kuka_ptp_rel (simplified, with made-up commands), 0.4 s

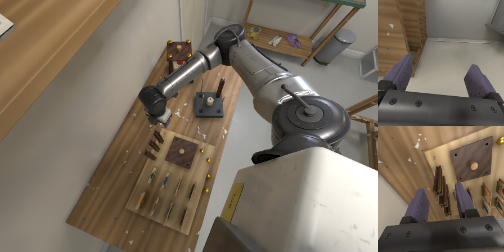R joints 63 53 -87 118 67 -81 -23, 420 -231 248, 0 0 -100, -100 1 0, 48. L joints 76 101 -103 122 77 -66 24, 279 518 287, 0 0 -100, 0 100 0, 94. Torso joints 618. Base. Head -62 68. Camera 186 -50 861, 17 -33 -93, -89 -46 0

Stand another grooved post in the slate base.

R: PTP_REL {A1 -1.43, A2 -7.29, A3 -1.70, A4 -6.63, A5 -2.13, A6 1.30, A7 -5.45}
L: PTP_REL {A1 -0.02, A2 -0.06, A3 -0.05, A4 0.04, A5 -0.04, A6 0.06, A7 0.11}
